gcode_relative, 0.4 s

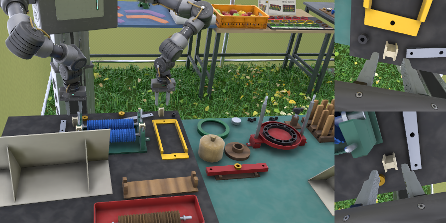R 326 -109 80, 0 0 -100, -31 -95 0, 40. L 400 298 81, 0 0 -100, -31 -95 0, 40. Base. Camera 1658 -414 957, -72 43 -54, 47 88 7

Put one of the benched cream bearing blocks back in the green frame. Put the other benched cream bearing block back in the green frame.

T1 G91 G1 X0.4 Y-0.2 Z-33.7 A-0.4 B-0.2 C0.0 S39.9
T2 G91 G1 X-0.1 Y-0.2 Z-33.9
